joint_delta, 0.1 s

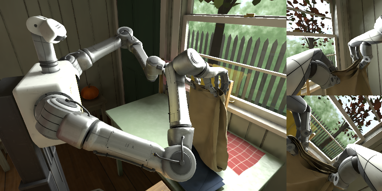R joints 57 36 -24 116 26 -99 32, 713 -194 1264, 38 -13 -92, 91 23 35, 1, tips 16 32 134, 24 48 134, 6 50 135, -11 52 131. L joints 102 48 -104 114 1 -48 149, 679 -82 1254, 40 -62 -67, -86 1 -52, 1, tips 16 -38 135, 26 -54 136, 7 -55 137, -11 -51 132. Torso joints 798. Base. Camera 218 -732 1598, 25 85 -46, 96 -29 -2

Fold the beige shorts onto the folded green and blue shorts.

R486503509529513468510499t505539482i494481489m498488493r500500500 L505501496532518481499499t506455477i491524487m499516491r500500500 B500500500
